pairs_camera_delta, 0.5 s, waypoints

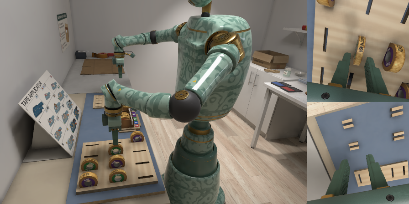R -215 -174 1351, -3 90 43, 20 43 -88, 30. L -155 152 841, -4 91 42, 22 42 -88, 26. Base. Camera 602, 4 -90 -43

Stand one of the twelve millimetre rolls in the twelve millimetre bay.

R: position x=+0 y=+0 z=+0 | L: position x=+0 y=+10 z=+4 rotation rx=+0.0 ry=+0.5 rz=+0.2 | base forward=+0 left=+0 turn_left=+0.0
